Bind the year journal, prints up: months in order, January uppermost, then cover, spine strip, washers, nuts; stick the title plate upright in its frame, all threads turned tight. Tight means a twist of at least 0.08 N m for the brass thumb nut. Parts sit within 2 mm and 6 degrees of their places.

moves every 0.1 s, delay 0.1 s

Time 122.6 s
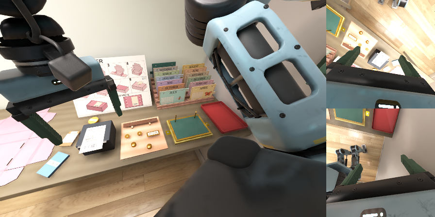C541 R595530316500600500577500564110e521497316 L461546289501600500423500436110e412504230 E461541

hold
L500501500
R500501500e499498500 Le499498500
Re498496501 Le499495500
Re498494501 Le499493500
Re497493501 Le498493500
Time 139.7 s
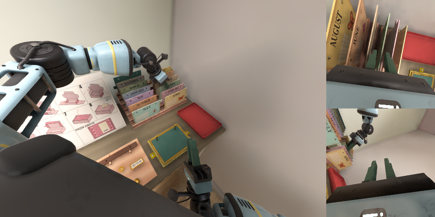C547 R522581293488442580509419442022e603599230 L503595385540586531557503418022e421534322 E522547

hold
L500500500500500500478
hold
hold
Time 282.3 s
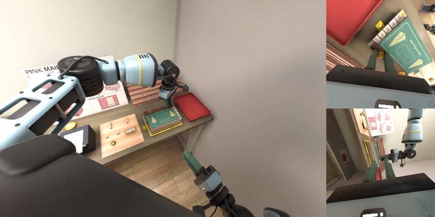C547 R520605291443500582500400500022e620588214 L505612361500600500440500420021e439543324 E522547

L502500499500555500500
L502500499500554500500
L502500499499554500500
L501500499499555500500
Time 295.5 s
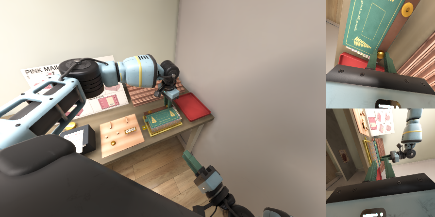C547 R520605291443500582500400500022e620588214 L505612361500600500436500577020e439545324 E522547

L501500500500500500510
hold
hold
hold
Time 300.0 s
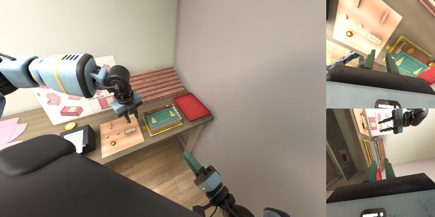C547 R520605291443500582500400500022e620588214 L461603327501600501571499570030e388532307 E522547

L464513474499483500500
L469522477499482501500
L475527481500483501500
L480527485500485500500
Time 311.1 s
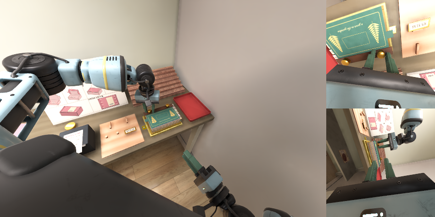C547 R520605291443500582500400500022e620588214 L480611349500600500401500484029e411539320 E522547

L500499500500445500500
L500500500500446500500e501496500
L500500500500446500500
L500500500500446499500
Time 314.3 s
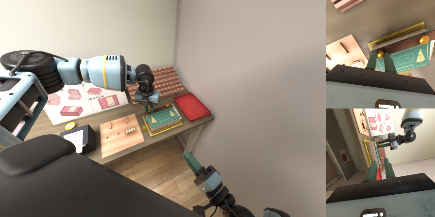C547 R520605291443500582500400500022e620588214 L480611349500600500597500474021e412538320 E522547

L501500500501555500500
L501500500501555500500
L501500500500554500500e501498500
L501500500500554500500
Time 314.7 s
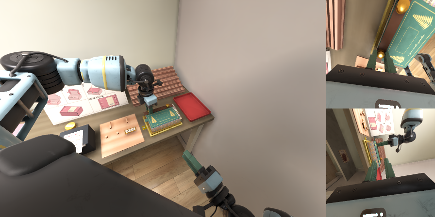C547 R520605291443500582500400500022e620588214 L480611349500600500547500412021e411539320 E522547

L502500500501555500500
L501500500501555500500
L501500500500554500500
L501500500500554500500
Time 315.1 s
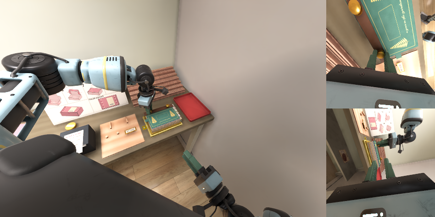C547 R520606291443501582500400500022e620588214 L480612349500600500467500405021e412539320 E522547

L501500500500555500500e500498500
L501500500500555500500
L501500500501555500500
L501500500501554500500
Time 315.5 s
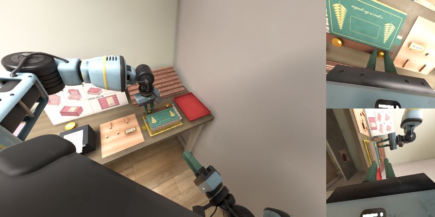C547 R520605291443500582500400500022e620588214 L480612349500600500409500459021e411539320 E522547

L501500500500554500500
L501500500500555500500e500500500
L501500500500555500500
L501500500500554501500
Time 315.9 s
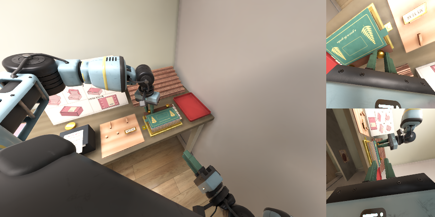C547 R520605291443500582500400500022e620588214 L480612349500600500408500539021e411540320 E522547

L501500500500550500500e500500500
L500500500500532500500
L500500500501512500500
hold
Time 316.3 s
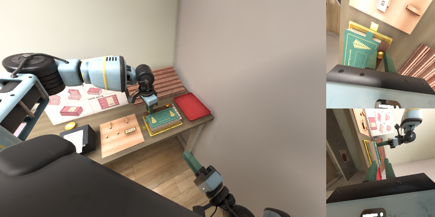C547 R520605291443500582500400500022e620588214 L480612349500600500445500583021e411540320 E522547

hold
R500500502499500501478 L500500500500477500510
R499500504498501503500 L500500500500454500508e500499500
R497499507496502505500 L500500500500446500500
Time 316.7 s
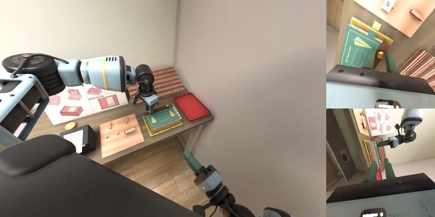C547 R520605291443501582501400501022e620588214 L480611349500600500427500569030e411540320 E522547

R496499510494502507500 L500500500500446500500
R495498515492503509500 L500500500500446500500e501497500
R494498518491504511500 L500500500500445500500
R493498520489505513500 L500500500500445499500
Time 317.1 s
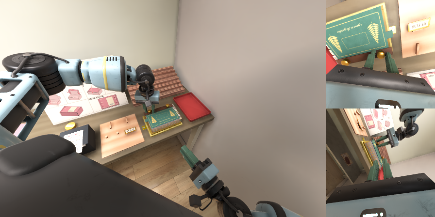C547 R518604297447502584513401511006e618590218 L481612349500600500400500494029e412540320 E522547

R493498521488505514500 L500501500500446499500
R493497521489505514500e488504519 L500500500500446500500e501497500
R493498521489505514500 L500500500500445500500
R493498521488504514500 L500499500500445500500
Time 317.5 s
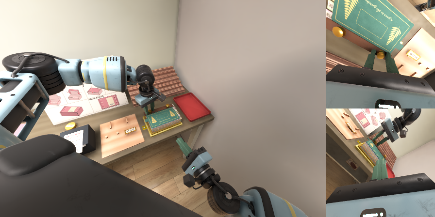C547 R515603306452506587534410525000e613593225 L481612349500600500436500423029e412539320 E522547

R493498521488505514500 L500500500500446499500
R492498521489505514500 L500500500500446499500e500497500
R492498520489505513500 L500500500500446500500
R493498520489505513500 L500499500500445500500
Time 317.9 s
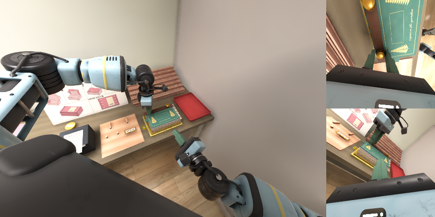C547 R512603315456512589554425537000e606595232 L481611349500600500512500401029e412539320 E522547

R493498521489504514500 L500500500500445500500
R493498521488504514500e486499515 L500501500500446500500e500498500
R492498520488505514500e486498516 L500500500500446499500
R492498520489505514500 L500500500500445499500
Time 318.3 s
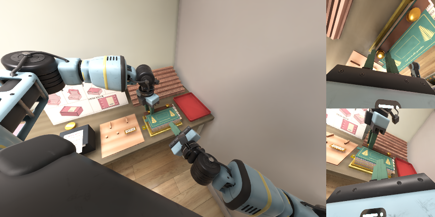C547 R508602324459519589571445544000e600596238 L481612349500600500581500441029e412539320 E522547

R492499520489505514500 L500501500500445500500
R493498520489505514500 L500500500500446500500e501496500
R493498520489505513500 L500499500500446500500
R492498520489504513500 L500499500500446500500
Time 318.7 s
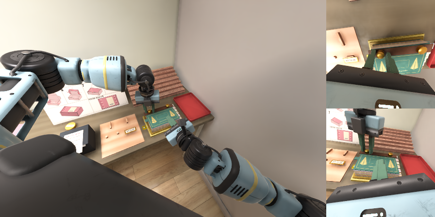C547 R505601333461526588584470546000e593596244 L480612350500600500598500519029e412538320 E522547

R491499521489504514500 L500501500500446500500
R491500523489504513500 L500501500500445499500e500498500
R490503525491504511500 L500500500500445499500
R489505525494503507500 L500499500500446500500
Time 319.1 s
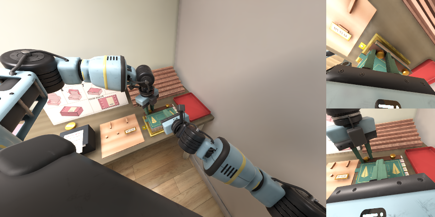C547 R501601342460532586590495544000e586595250 L480612349500600500553500585029e412537320 E522547

R489508523 L500499500500453500471
R491508521e486494512 L500500500500491500500
R492508518 L500500500500532500500e500499500
R493507515 L500500500500551500500
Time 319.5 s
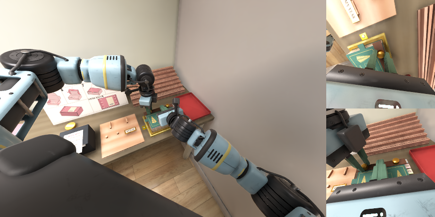C547 R496604352460534585591500542000e578593255 L480611349500600500521500598021e412537320 E522547

R495506512 L500500500500554500500
R497503507 L500500500500554500500
R499501502 L500500500500554501500e500500500
L501500500500555501500
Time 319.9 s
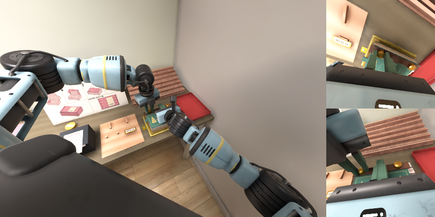C547 R494606357460534585591500542000e573592258 L480611349500600500585500553021e412538320 E522547

L501500500500555500500
L501501501500554500500e501498500
L501501501500554500500
L501500501500555500500
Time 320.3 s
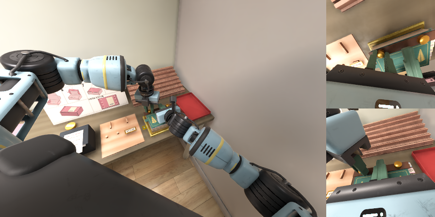C547 R494606357461534585591500542000e573593258 L480612349500600500597500474021e412538320 E522547

L501501500501555500500
L501500500501554500500
L502500500500554500500
L501500501500555500500e500499500
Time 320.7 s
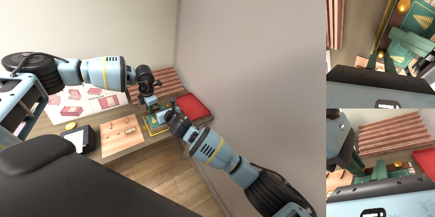C547 R494607356460534585591500542000e573593258 L480612349500600500547500412021e411539320 E522547

L501500501500555500500
L502500500501555500500
L502500500501554500500
L502500500500554500500e500500500
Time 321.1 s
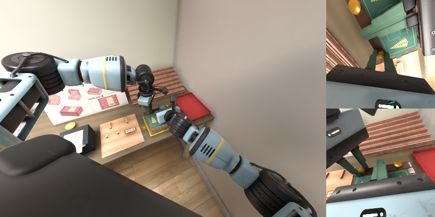C547 R494606356460534585591500542000e573592258 L480612349500600500468500405021e411539320 E522547

L501500500500555500500
L501500500500555500500
L501500500500554500500e501498500
L501500500500554500500
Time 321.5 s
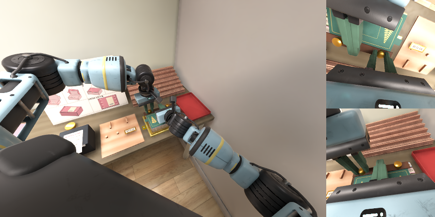C547 R494606356460534585591500542000e573592258 L480612349500600500409500459021e411540320 E522547

L501500500500555500500
L501500500500555500500
L501500500500554500500
L501500500500554500500e500497500
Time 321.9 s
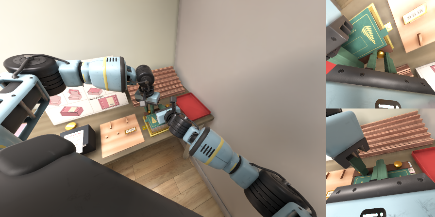C547 R494607357460534585591500542000e573593258 L481612350500600500408500538021e411540320 E522547

L500500500501551500500
L500500500501532500500
L500500500500512501500
hold
